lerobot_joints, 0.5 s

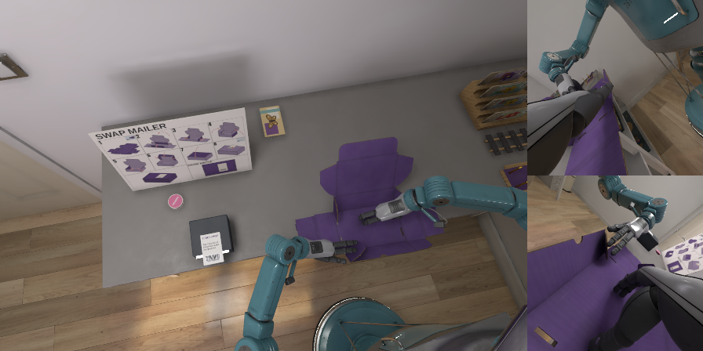R joints 85 40 -79 106 88 -57 -21, 489 -64 816, 1 1 -100, 13 99 1, 84, tips 16 -3 124, 21 96 126, 4 96 125. L joints 46 43 -33 106 97 -81 -58, 444 148 796, -3 -22 -97, 14 96 -22, 30, tips 55 -104 74, 26 -144 96, 4 -154 102. Torso joints 184. Base. Camera 386 373 1812, 34 -11 -93, -31 -95 0
{"right_j1.pos": 85.1, "right_j2.pos": 39.7, "right_j3.pos": -79.1, "right_j4.pos": 106.3, "right_j5.pos": 87.8, "right_j6.pos": -56.8, "right_j7.pos": -20.9, "right_grip.pos": 87, "right_thumb_x.pos": 16.0, "right_thumb_y.pos": -2.7, "right_thumb_z.pos": 124.1, "right_index_x.pos": 20.9, "right_index_y.pos": 95.6, "right_index_z.pos": 125.6, "right_middle_x.pos": 3.5, "right_middle_y.pos": 96.4, "right_middle_z.pos": 124.6, "left_j1.pos": 45.9, "left_j2.pos": 42.7, "left_j3.pos": -32.9, "left_j4.pos": 106.2, "left_j5.pos": 96.7, "left_j6.pos": -81.0, "left_j7.pos": -58.1, "left_grip.pos": 31, "left_thumb_x.pos": 55.2, "left_thumb_y.pos": -104.1, "left_thumb_z.pos": 74.3, "left_index_x.pos": 26.4, "left_index_y.pos": -143.9, "left_index_z.pos": 96.3, "left_middle_x.pos": 4.1, "left_middle_y.pos": -153.9, "left_middle_z.pos": 101.7, "t1.pos": 183.9, "forward.pos": 0.0, "left.pos": 0.0, "turn_left.pos": 0.0}

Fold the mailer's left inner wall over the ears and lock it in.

{"right_j1.pos": 84.2, "right_j2.pos": 39.6, "right_j3.pos": -79.8, "right_j4.pos": 105.5, "right_j5.pos": 87.7, "right_j6.pos": -56.7, "right_j7.pos": -21.9, "right_grip.pos": 85, "right_thumb_x.pos": 15.3, "right_thumb_y.pos": -1.3, "right_thumb_z.pos": 124.5, "right_index_x.pos": 21.6, "right_index_y.pos": 95.2, "right_index_z.pos": 125.7, "right_middle_x.pos": 3.7, "right_middle_y.pos": 95.6, "right_middle_z.pos": 125.8, "left_j1.pos": 26.3, "left_j2.pos": 57.3, "left_j3.pos": -16.6, "left_j4.pos": 105.5, "left_j5.pos": 109.6, "left_j6.pos": -72.4, "left_j7.pos": -69.0, "left_grip.pos": 30, "left_thumb_x.pos": 55.0, "left_thumb_y.pos": -104.3, "left_thumb_z.pos": 74.0, "left_index_x.pos": 26.9, "left_index_y.pos": -143.5, "left_index_z.pos": 96.7, "left_middle_x.pos": 4.2, "left_middle_y.pos": -153.7, "left_middle_z.pos": 101.8, "t1.pos": 183.3, "forward.pos": 0.1, "left.pos": -0.1, "turn_left.pos": 0.0}
